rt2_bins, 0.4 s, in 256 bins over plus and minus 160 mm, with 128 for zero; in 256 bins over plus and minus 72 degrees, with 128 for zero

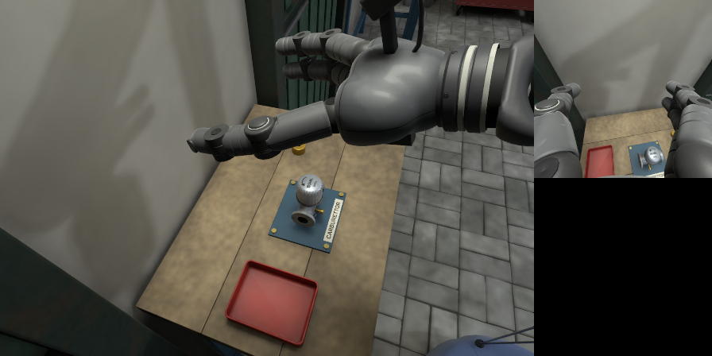R 739 61 386, 95 -5 -32, -7 -100 -6, 143, tips 0 -84 177, 15 82 179, -15 82 179. Camera 589 300 599, 33 -52 -79, -89 -45 -8

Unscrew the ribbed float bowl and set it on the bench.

0 117 102 82 176 154 113 62 128 134 128 128 116 128 128 116 128
